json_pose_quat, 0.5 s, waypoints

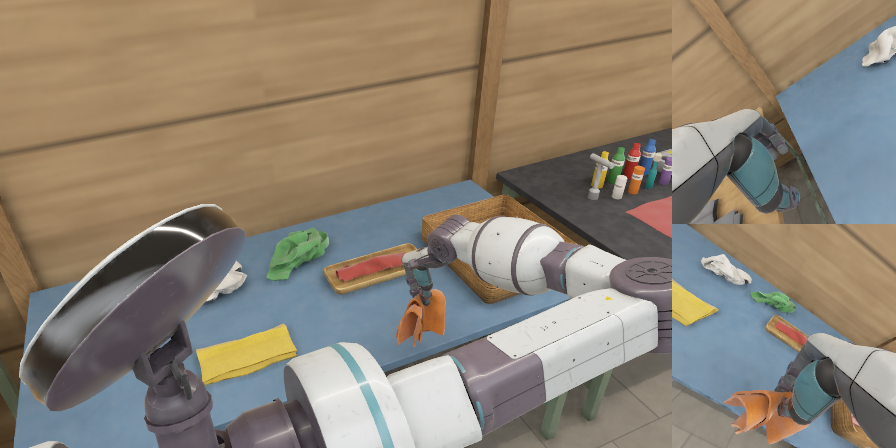R 565 -597 984, -9 -1 -100, 100 -1 -9, 3, tips 13 38 154, 29 57 153, 9 64 156. L 718 433 971, 1 0 -100, -100 0 -1, 59, tips 21 -18 153, 30 -98 155, 6 -98 155. Base. Camera -343 -33 1898, 78 -30 -55, -38 -92 -4
{"right": {"position": [0.565, -0.597, 0.984], "rotation": [0.030, -0.709, -0.704, 0.035], "gripper": 0.003, "thumb": [0.013, 0.038, 0.154], "index": [0.029, 0.057, 0.153], "middle": [0.009, 0.064, 0.156]}, "left": {"position": [0.718, 0.433, 0.971], "rotation": [0.001, -0.708, 0.706, -0.003], "gripper": 0.059, "thumb": [0.021, -0.018, 0.153], "index": [0.030, -0.098, 0.155], "middle": [0.006, -0.098, 0.155]}, "base": [0.000, 0.000, 0.000]}

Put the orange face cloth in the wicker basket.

{"right": {"rotation": [0.031, -0.709, -0.704, 0.035], "gripper": 0.000, "thumb": [0.025, 0.078, 0.138], "index": [0.028, 0.038, 0.144], "middle": [0.007, 0.050, 0.148]}, "left": {"position": [0.718, 0.432, 0.971], "rotation": [0.002, -0.708, 0.706, -0.003], "gripper": 0.060}, "base": [0.000, -0.056, -0.001]}
